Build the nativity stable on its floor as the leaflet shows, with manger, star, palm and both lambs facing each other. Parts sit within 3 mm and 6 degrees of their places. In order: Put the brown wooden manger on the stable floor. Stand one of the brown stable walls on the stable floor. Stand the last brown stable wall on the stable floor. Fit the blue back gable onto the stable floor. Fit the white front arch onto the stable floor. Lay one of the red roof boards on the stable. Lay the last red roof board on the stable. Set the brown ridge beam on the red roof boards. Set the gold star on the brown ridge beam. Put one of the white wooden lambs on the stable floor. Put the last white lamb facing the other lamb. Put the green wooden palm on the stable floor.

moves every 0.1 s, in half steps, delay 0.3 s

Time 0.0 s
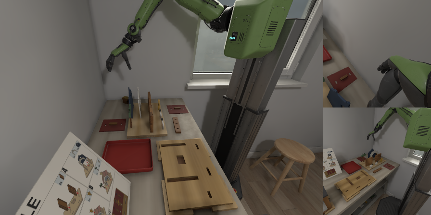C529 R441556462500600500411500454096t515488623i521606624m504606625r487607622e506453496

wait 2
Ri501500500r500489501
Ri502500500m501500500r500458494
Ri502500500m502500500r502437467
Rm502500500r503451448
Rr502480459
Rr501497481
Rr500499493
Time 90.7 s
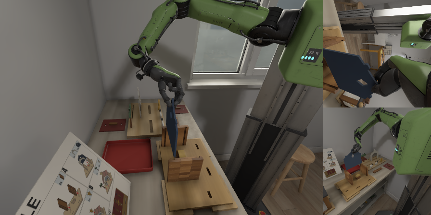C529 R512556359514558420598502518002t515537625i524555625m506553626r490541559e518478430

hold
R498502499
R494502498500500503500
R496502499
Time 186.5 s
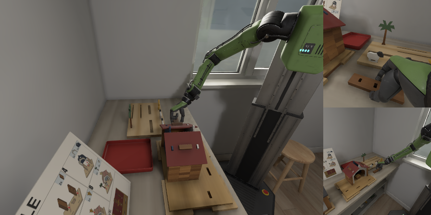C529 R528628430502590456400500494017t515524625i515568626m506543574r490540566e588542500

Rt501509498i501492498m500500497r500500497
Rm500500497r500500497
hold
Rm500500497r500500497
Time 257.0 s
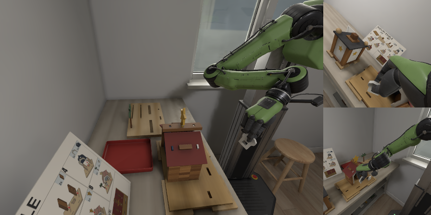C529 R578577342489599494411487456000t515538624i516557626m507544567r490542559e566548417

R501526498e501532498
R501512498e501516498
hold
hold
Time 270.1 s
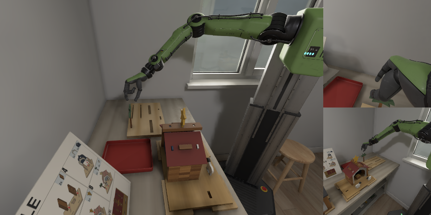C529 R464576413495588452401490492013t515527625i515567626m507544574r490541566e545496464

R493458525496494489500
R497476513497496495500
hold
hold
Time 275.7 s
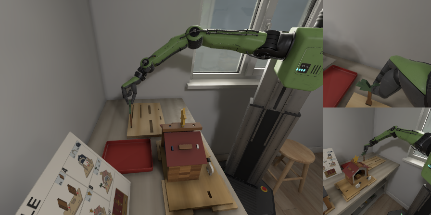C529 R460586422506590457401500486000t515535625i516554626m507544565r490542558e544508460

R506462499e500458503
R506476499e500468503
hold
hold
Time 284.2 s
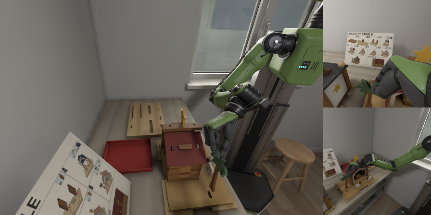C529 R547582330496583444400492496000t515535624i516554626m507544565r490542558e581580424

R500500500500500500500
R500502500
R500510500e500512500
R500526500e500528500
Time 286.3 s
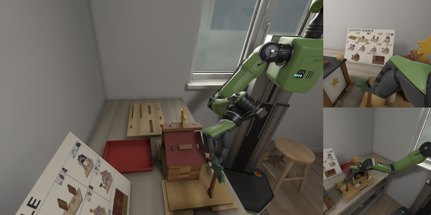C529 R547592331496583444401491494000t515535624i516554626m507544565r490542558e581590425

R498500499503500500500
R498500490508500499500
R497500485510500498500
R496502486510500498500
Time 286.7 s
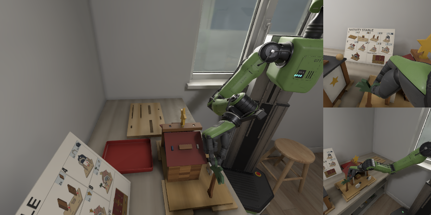C529 R547593331496583444401491494000t515535624i516554626m507544565r490542558e581590425

R494502488510500498500
R496500489508500496500
R499500492505500497500
hold
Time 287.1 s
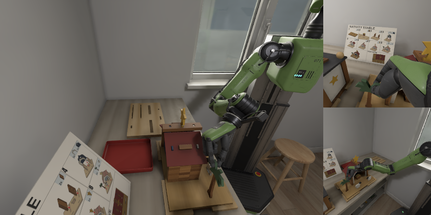C529 R546593328498587450400493493000t515535624i516554626m507544565r490542558e582589419

hold
hold
hold
R501504498503500500500
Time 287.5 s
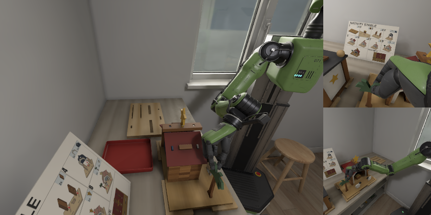C529 R546594327499588453400495493000t515535624i516554626m507544565r490542558e583589416

R504506498504500498500
R504504498
hold
hold
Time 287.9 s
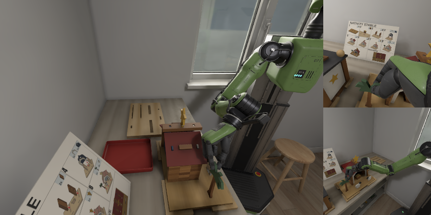C529 R546594327500589454400496492000t515535624i516554626m507544565r490542558e583589416

Rt500506498i501494498
R500502500500500500500t500502500i500498500
Rt500499500i500501500
Rt500498500i500502500
Rt500497500i499503500
Rt500496500i499504500
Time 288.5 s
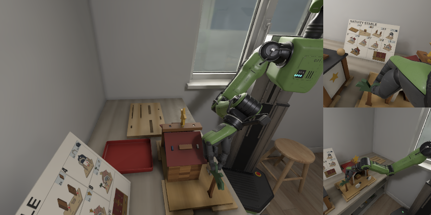C529 R547594327500589455400496492000t515535625i516555626m507544565r490542558e583589415

Rt500494500i499509499m500500502r500499503
Rt500497500m500500504r500499505
Rt500499500m500500504r500499506
Rt500501500i500502500m500501504
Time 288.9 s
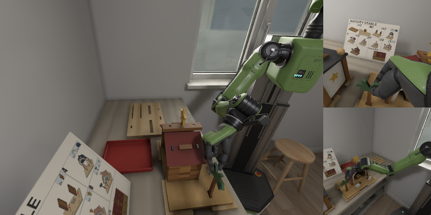C529 R546595327500589455400496492005t515531625i516558626m507544565r490542558e583589415

Rm500500502r500500503
Ri500499500m499500502
Rm499500502
Rm500500502
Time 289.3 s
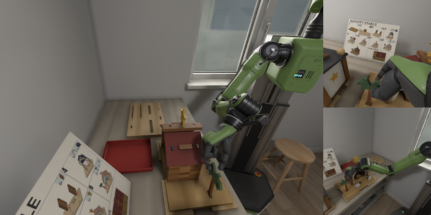C529 R546595327500589455400496492011t515529624i515565625m507545570r490540565e583589415

Rm500500502
Rt500505500i500496500m500499502
R503500500i500495500
R506500499t500505500i500495500
Rt500505500i501495500
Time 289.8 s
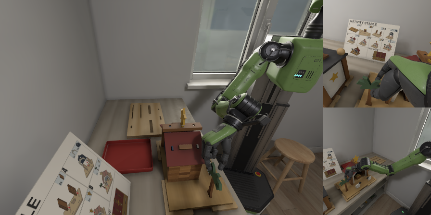C529 R546595327500589455400496492008t515530625i515563625m506544573r490540566e583589415

Rt500505500i501495500
Rt500505500i501495500
Rt500502499i500497499
Rt500503498m500500498r500500499
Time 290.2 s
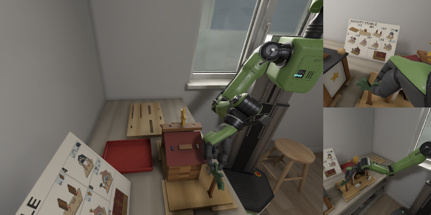C529 R547595327500589455400497492000t515536625i516558626m506543574r490540566e584589415

Rr500500498
Rt500503499m500500497r500500497
hold
hold
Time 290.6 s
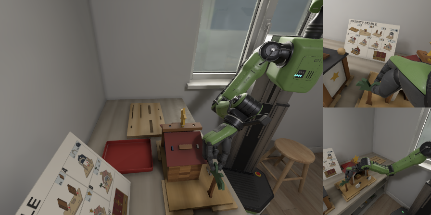C529 R547595327501589455400497492000t515537624i516557626m506543573r490540565e584589415

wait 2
Rt500501500i500499500
Rt500499500i500499500
Rt500498500i500501500
Rt500497500i500503500
Rt500496500i499505500
Rt500494500i499508500m500500501r500500501
Ri499506500m500500502r500500502
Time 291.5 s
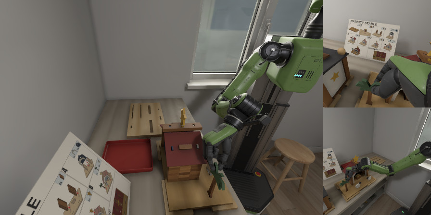C529 R547595327501589455400497492001t515534624i516558626m506543571r490540563e584589415

Rm500500502r500500502
Rm500500502r500500502
hold
hold
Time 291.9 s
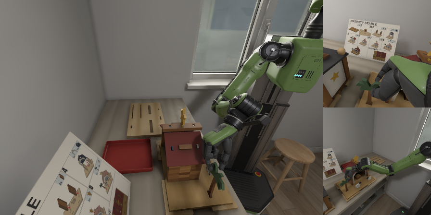C529 R547595327501589455400497492010t515529624i515565626m506543573r490540565e584589415

hold
hold
hold
hold
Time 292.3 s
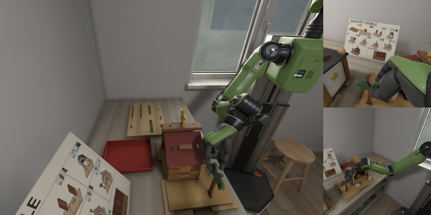C529 R547595327501589455400497492011t515528624i515565626m506543574r490540566e584589415

R500486500
R501470498
R503454500502500501500
R506442499
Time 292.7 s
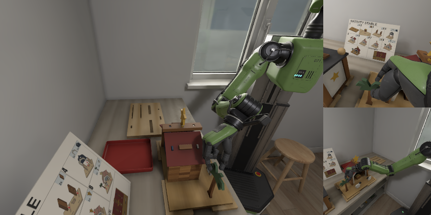C529 R547594327500589455400496492011t515528624i515565626m506543574r490540566e584589415

R519422502
R532410505498500499500
R541404507493500499500
R541410507490500500500
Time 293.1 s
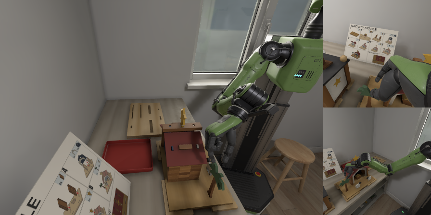C529 R549581327500589455400496493011t515528624i515565626m506543574r490540566e582585409

R526444503493500499500
R510480500
R501500498
hold
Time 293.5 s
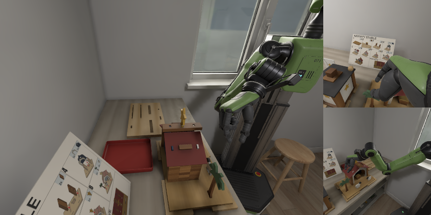C529 R556563328500587450400496492011t515528624i515565626m506543574r490540566e582580402

hold
R501500498500500500500
hold
hold
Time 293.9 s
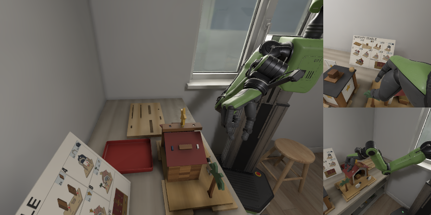C529 R556563328501587450400496492011t515528624i515565626m506543574r490540566e582580402

hold
hold
hold
hold
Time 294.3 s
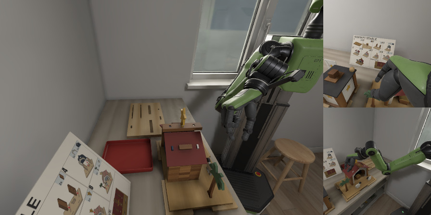C529 R556563328501587450400496492011t515528624i515565626m506543574r490540566e582580402

hold
hold
hold
hold
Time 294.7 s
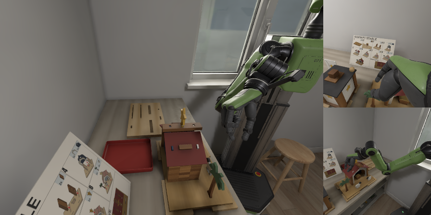C529 R556563328501587450400496492011t515528624i515565626m506543574r490540566e582580402

done
